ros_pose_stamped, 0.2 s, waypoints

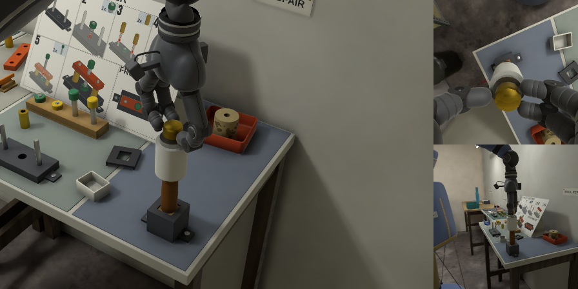R 706 -94 221, 0 0 -100, -16 99 0, 32, tips 0 -29 158, 15 26 160, -15 26 160. Base. Camera 416 -749 756, 39 69 -61, 90 -43 9
pose: {position: {x: 0.7056, y: -0.0938, z: 0.2208}, orientation: {x: -0.082, y: 0.997, z: 0.000, w: 0.001}}
gripper: {position: 0.0325}
thumb: {thumb_x: 0.0000, thumb_y: -0.0287, thumb_z: 0.1585}
index: {index_x: 0.0152, index_y: 0.0264, index_z: 0.1596}
middle: {middle_x: -0.0152, middle_y: 0.0261, middle_z: 0.1597}
base: {forward: 0.0000, left: 0.0000, turn_left: 0.000}

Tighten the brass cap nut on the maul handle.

pose: {position: {x: 0.7058, y: -0.0942, z: 0.2209}, orientation: {x: -0.295, y: 0.955, z: 0.001, w: 0.001}}
gripper: {position: 0.0328}
thumb: {thumb_x: 0.0000, thumb_y: -0.0292, thumb_z: 0.1578}
index: {index_x: 0.0152, index_y: 0.0265, index_z: 0.1595}
middle: {middle_x: -0.0152, middle_y: 0.0268, middle_z: 0.1605}
base: {forward: 0.0005, left: -0.0001, turn_left: 0.000}
